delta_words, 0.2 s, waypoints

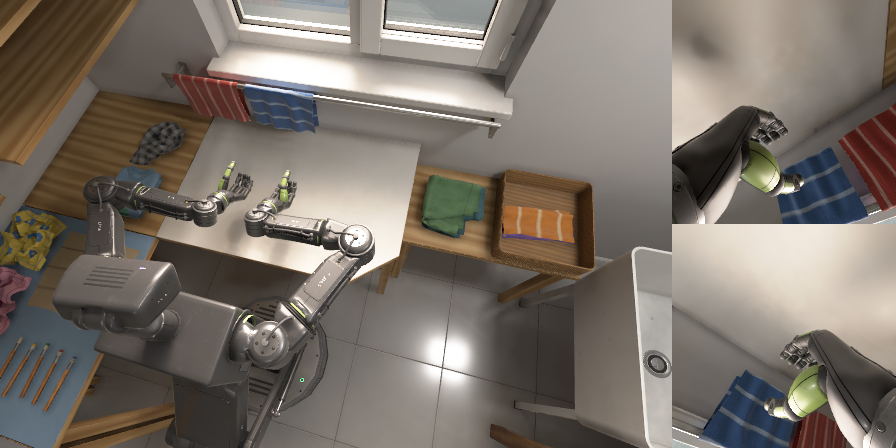R -215 936 557, 26 -7 96, 1 100 7, 60, tips 15 9 124, 21 84 125, 4 85 125, -12 84 122, -28 87 109. L -399 938 599, 26 -6 96, -2 -100 -6, 61, tips 15 -9 125, 21 -84 126, 4 -85 125, -12 -85 122, -28 -87 109. Base. Camera 1887, -6 92 39, 100 7 0

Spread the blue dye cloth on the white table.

R right 5 down 5 away 23 tipaway 4 tipright 1 close 1t500500500i500500500m500500500r500500500l500500500 L right 6 down 5 away 24 tipaway 4 tipright 1 close 1t500500500i500500500m500500500r500499500l500500500 B500500500
